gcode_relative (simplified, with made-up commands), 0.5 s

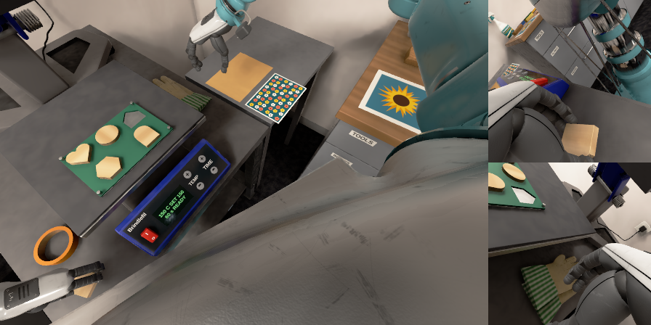R 559 -187 1023, 0 0 -100, 65 76 0, 56, tips 15 11 124, 21 82 126, 4 82 125. L 242 315 864, 0 -2 -100, -1 100 -2, 45, tips 15 -16 125, 22 -75 125, 4 -77 125. Base. Head -30 64. Camera 107 -31 1385, 38 -22 -90, -50 -87 0

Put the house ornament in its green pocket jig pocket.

T2 G91 G1 X24.2 Y-21.6 Z120.5 A0.4 B0.1 C-4.5 S29.7
